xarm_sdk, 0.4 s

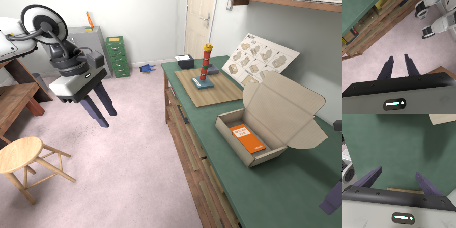R 240 -476 115, -22 -9 -97, 25 -97 3, 124. L 466 188 222, 1 -14 -99, -97 25 -5, 40. Base. Camera 152 -3 535, 72 -2 -69, -3 -100 0
right.set_servo_cartesian([239.9, -476.4, 115.4, 178.0, 13.5, 13.7])
right.set_gripper_position(820)
left.set_servo_cartesian([466.3, 188.3, 221.8, -177.2, -7.4, -104.9])
left.set_gripper_position(266)
base.move(0.0, 0.0, 0.0)

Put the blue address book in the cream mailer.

right.set_servo_cartesian([160.5, -549.6, 113.7, 178.8, 13.4, 14.0])
left.set_servo_cartesian([466.5, 188.4, 221.7, -177.2, -7.3, -104.9])
